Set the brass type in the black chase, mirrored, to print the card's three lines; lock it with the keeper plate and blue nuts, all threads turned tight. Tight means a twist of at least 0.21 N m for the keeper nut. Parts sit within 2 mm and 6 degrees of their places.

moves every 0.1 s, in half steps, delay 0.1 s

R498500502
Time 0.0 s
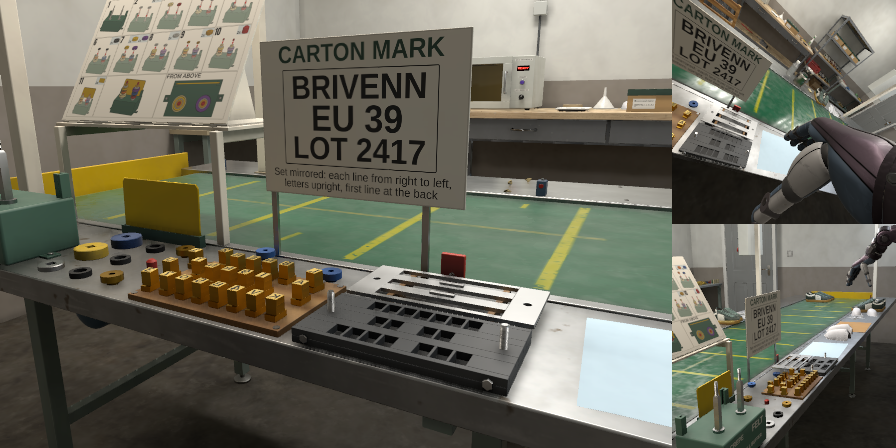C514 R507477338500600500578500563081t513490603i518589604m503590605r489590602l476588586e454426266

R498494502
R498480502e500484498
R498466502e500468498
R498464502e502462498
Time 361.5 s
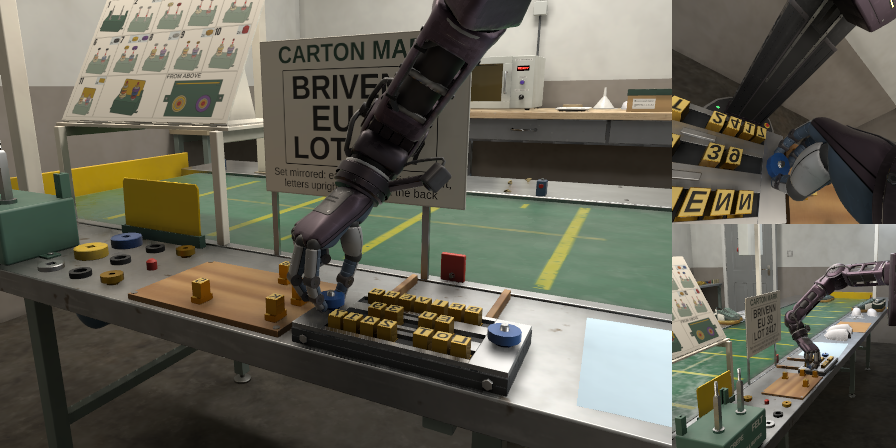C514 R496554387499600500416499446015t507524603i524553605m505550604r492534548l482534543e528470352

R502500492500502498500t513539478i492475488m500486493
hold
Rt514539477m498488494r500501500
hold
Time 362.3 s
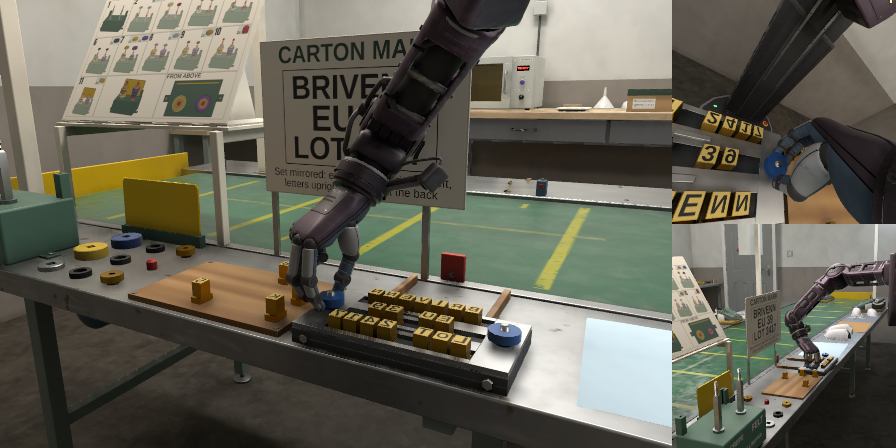C514 R496554387499600500415499447020t506522603i523555605m506552604r492535547l482535542e528470352

Rt503491500i500510500m502509500r500500502l500499501
Rt507492501i499510500m500510500r500499505l500499503
Rt508494501i498509500m499510500r500500504l500498505
Rt504499501i498506500m498504501r500500502l500499504
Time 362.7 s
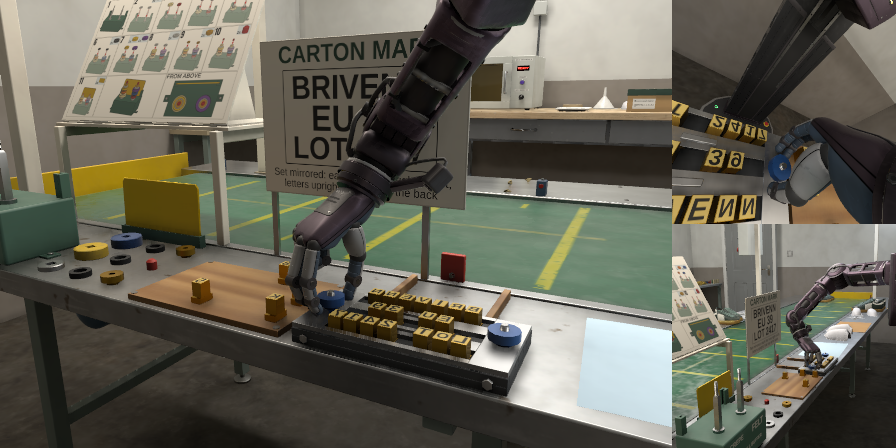C514 R497554386499600500415499447038t511513604i522565605m507563604r492534551l482534545e529470352

Rt501502501i497504500r500500502l500500502
Rt500507500i499497500m499496501r500499504l501499503
Rm499495500
Rt500506500m499495500r500500503
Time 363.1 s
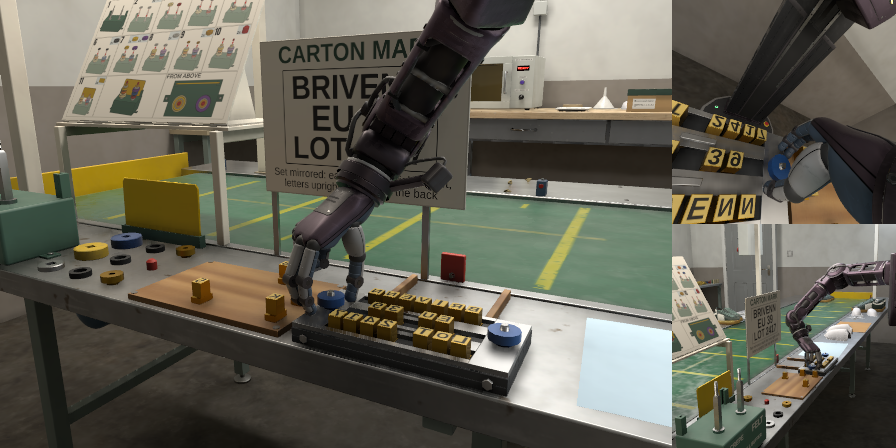C514 R496554386500600500415500447034t513517605i520565605m506562605r492533554l482533549e529470352

Rt500505500i500495500m500494500l500500501
Ri500495500m500495500
Rt500500499i500495500m500495500
Ri500495500
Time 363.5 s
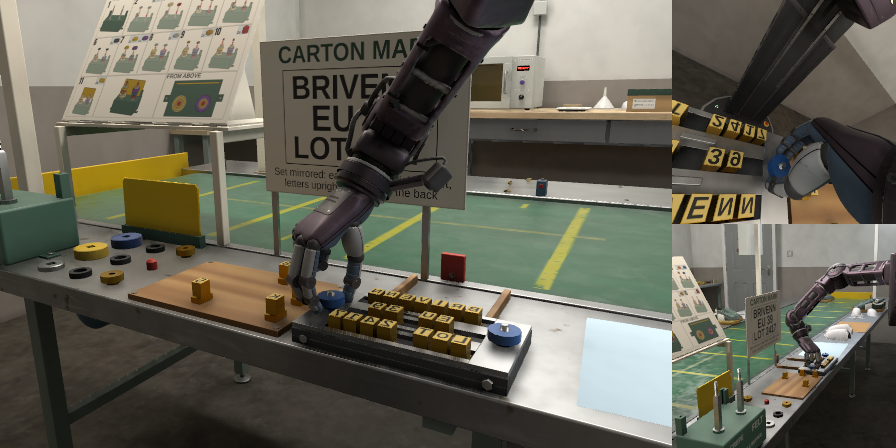C514 R496554386500600500415500447027t513518605i520559605m505556606r492534556l482533550e529470352

Ri500495500m500500499
Ri500495500
Rt500500501i500495500
Ri500494500
Rt500508499i500496499m500497499
R500500500t502525492i498488495m499489496r500500498l500501498
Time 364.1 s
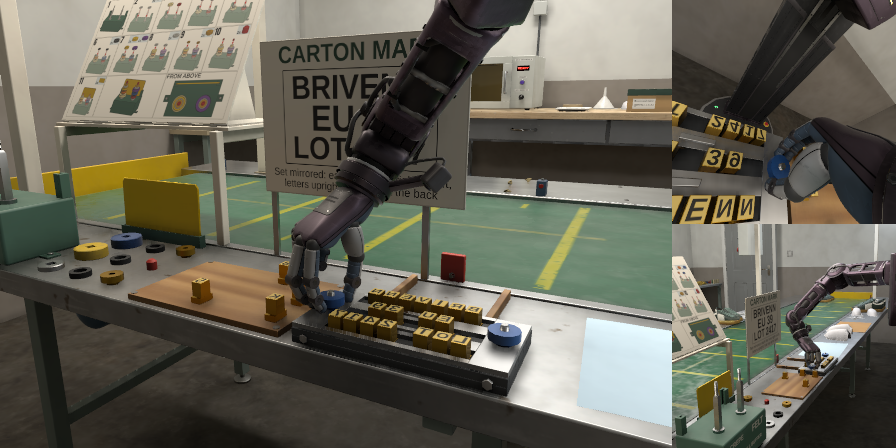C514 R496554386499600500415499447025t513517605i520554606m505556605r492534556l482533550e529470352

Rt504539482i497481491m499482492l501500498
Rt503533487i497483493m499485494r500500497l501500498
R498498500500508500500t503529489l501501498
R496498500500518500500r500500498l501500498e512512484
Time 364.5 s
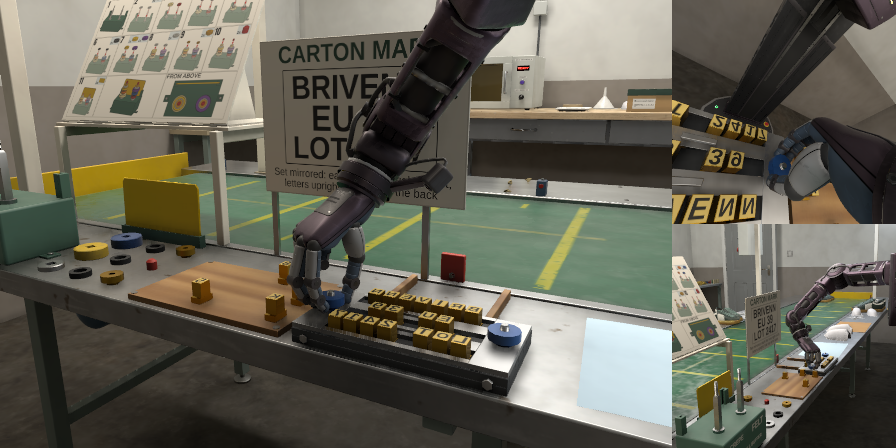C514 R497554386499600500414499449020t513521604i519553605m504554604r492534553l483533548e529470351

R496498502500522500500t503531487i498482493m500484493r500500498l500500498
R496498502502524500500t505536484i498481492m500483492r500500498l500500498e517510474
R496498502502524500500t506539480i497479491m500480490r500500498l500500498
R496500502500522500500t507541479m500479489r500500498
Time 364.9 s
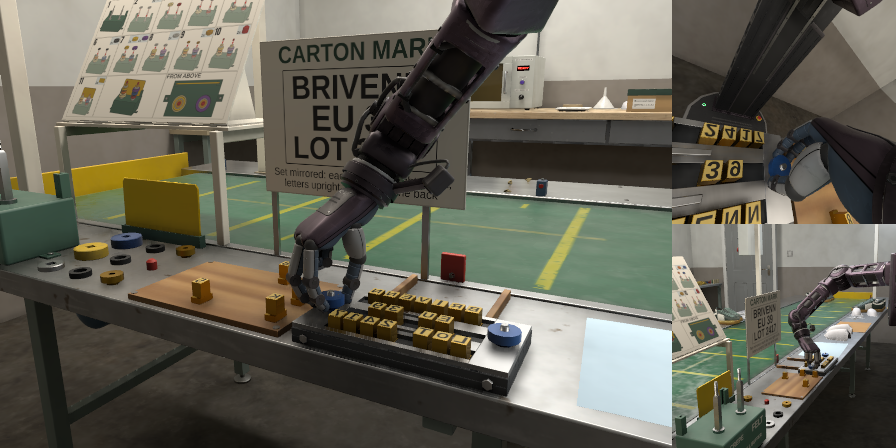C514 R497554386499600500407499463019t510521604i521550605m504554605r492534551l482533545e532472347

R496498502500514500500t508541478r500500498l500501498
Rt510541478r500501498
hold
hold
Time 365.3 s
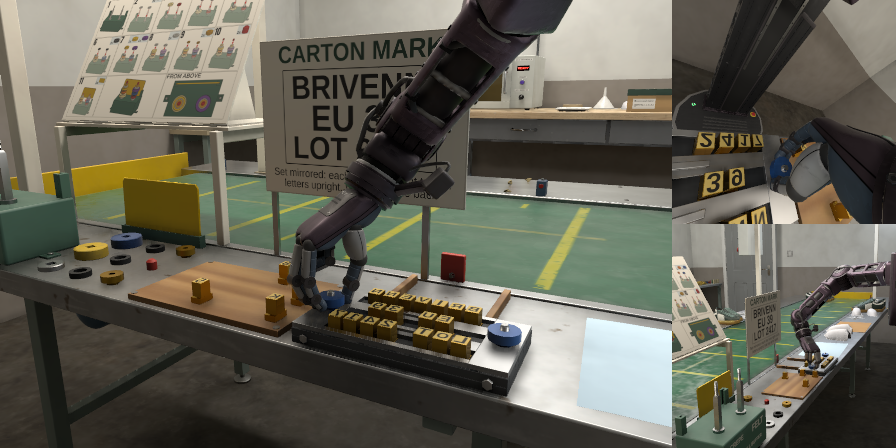C514 R497554385499600500405499469020t508521604i518551605m508554604r492534548l482534543e533472345

R496498506500508500500
R496498506500516500500t513541478r499501499l500501499
R496498506502520500500
R496498508502520500500m496478488
R496498508502514500500
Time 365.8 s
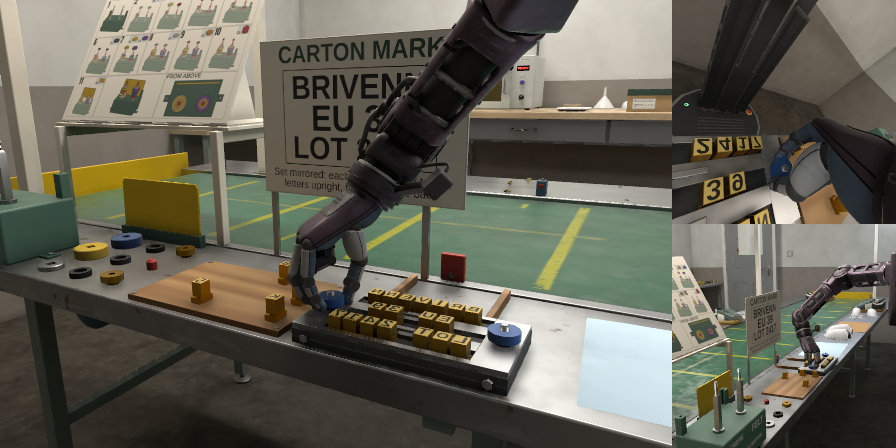C514 R496555385499600500402499478019t508521604i518551605m508554604r491535547l482535543e534471343

hold
Rt513542477m500479488r500501500
hold
hold
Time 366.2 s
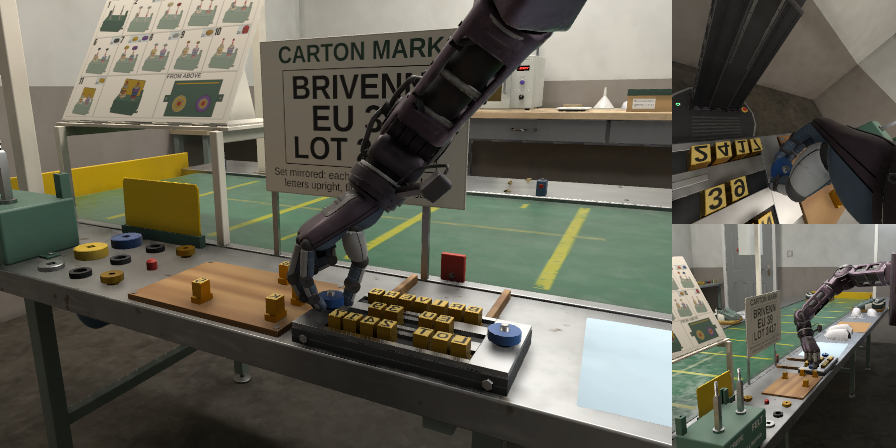C514 R496555385499600500402499481019t509520604i517550605m502555605r491536547l482535542e535471343

Rt507524492i500490496m502489495
Rt499500500i500500501m501500500r500499500
R496498510500504500500t499498500i500502500m501502500
Rt499496500i499504500m499504500
Rt500493499i499509499m500509500r500500501l500499501
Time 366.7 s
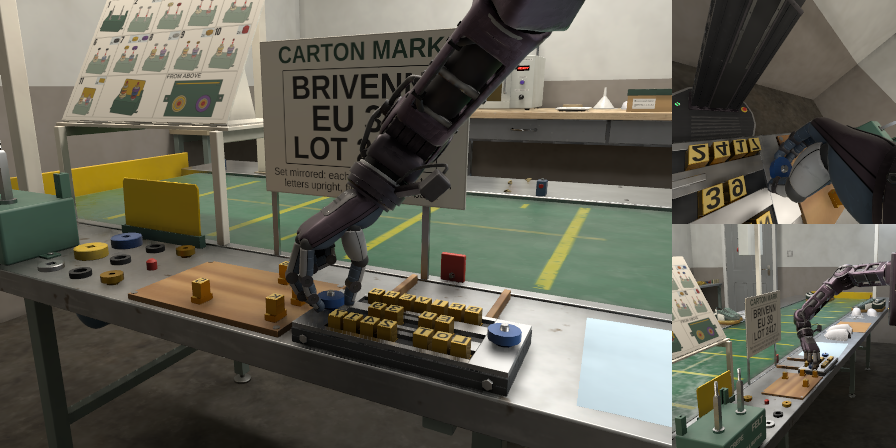C514 R496554386499600500402499482025t509517604i518554606m503556605r491535547l482535542e534471343

R500500502t502495499i501510499m501508500r500500502l500499503
Rt503498500i502509500m502504500r500499505l500498505
Rt503502500i502504500r500499504l500499504
Rt502503501r500500502l500500502
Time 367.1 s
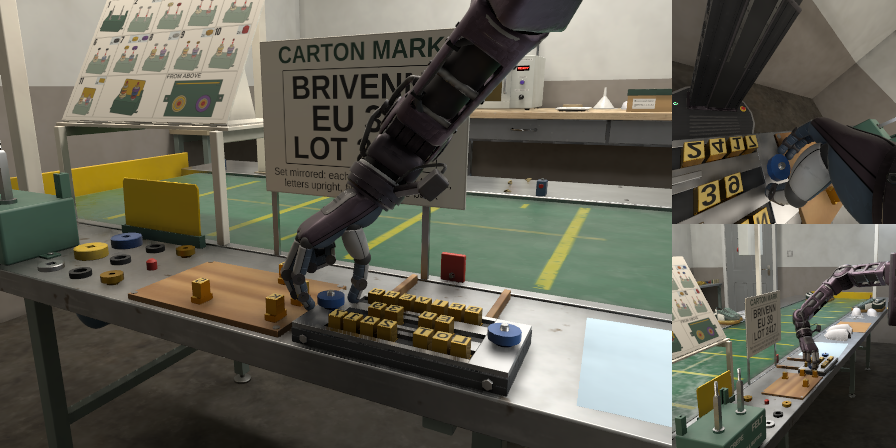C514 R496554386499600500402499483039t511513604i519564605m504564605r492534551l482534546e534471343

Ri501499500m501500500r500500502l501500501
Rl501500501
hold
Rr500500502l500500501
R498496500t501494500i500506501m500506501l500500501
R498482500t501479499i500518500m500518500l500500501
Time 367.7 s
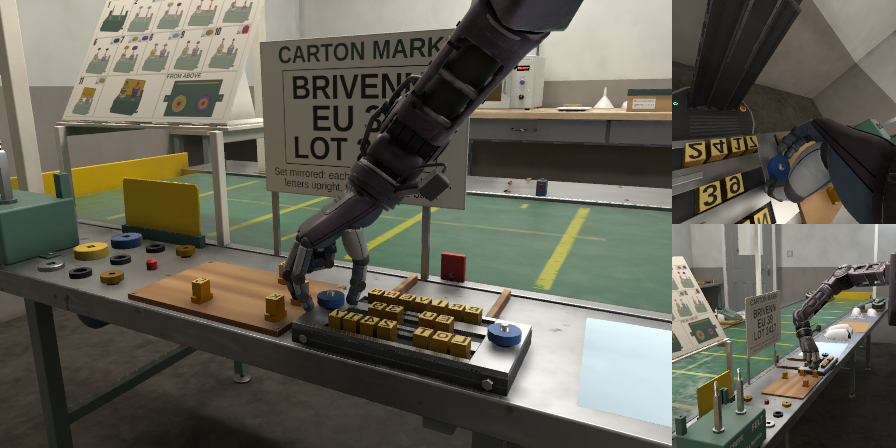C514 R496554386499600500402499483037t512514605i520564605m505564605r492534554l482533548e534471343

R498464498502500498500t501473498i500525499m500525500r500500501l500500501
R496450494510500496500t500480498
R492440486518500494500
R487432472524500493500
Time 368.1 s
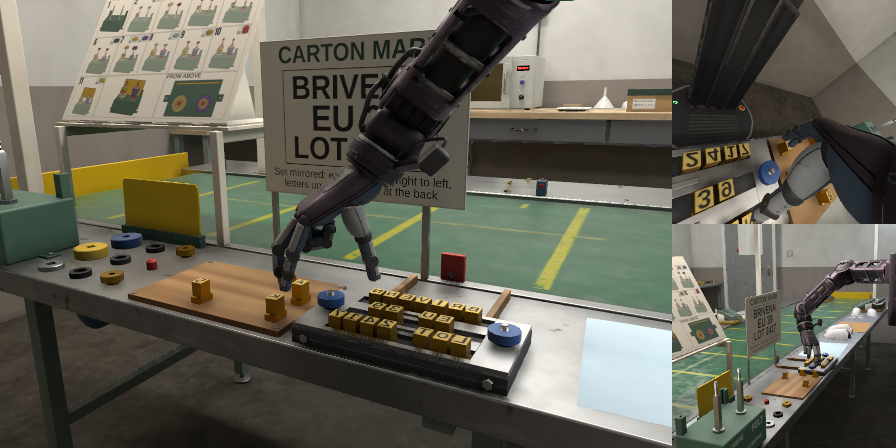C514 R496545385501600506402502483081t513490603i520589604m505589605r492534555l482533549e537464338

R483426458526500491500e528454425
R477426443526500491500e530468405
R476434437522500493500e524476407
R477448443516500494500e516486422
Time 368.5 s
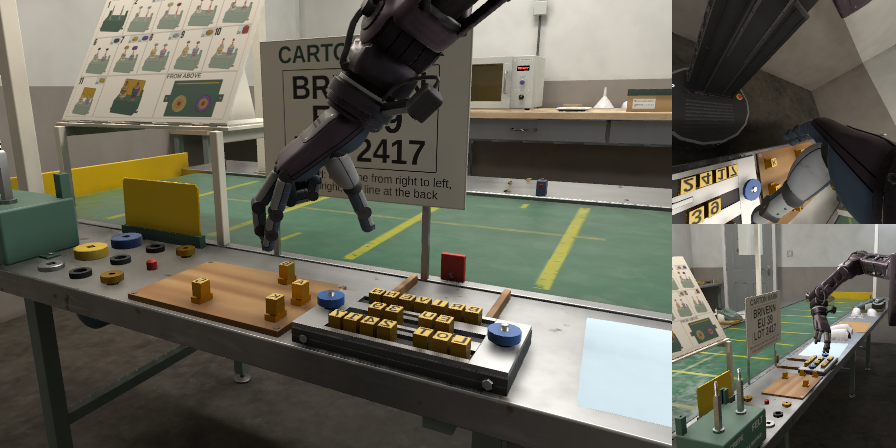C514 R493531375508597524402512484081t513489603i520589604m505589605r492534555l482533549e543456321

R481462457510498496500e512498440
R489480478504498498500
hold
R498500500500500500500
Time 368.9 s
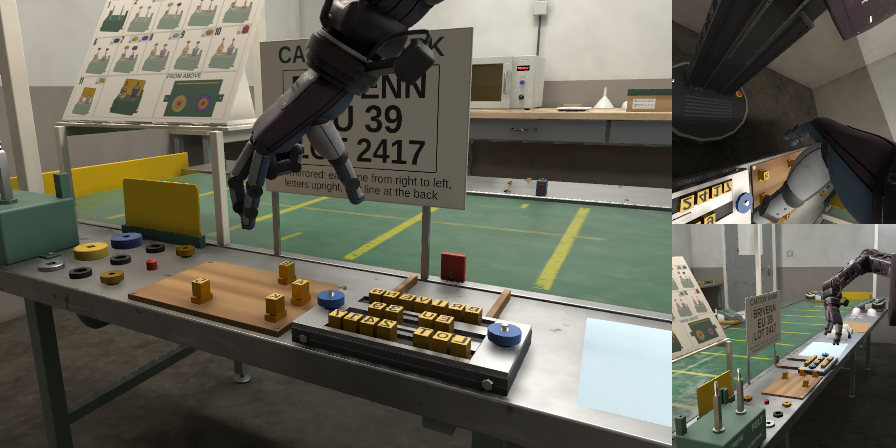C514 R491525370509595529402514484081t513489603i520589604m505589605r492534555l482533549e544455314

hold
hold
hold
hold
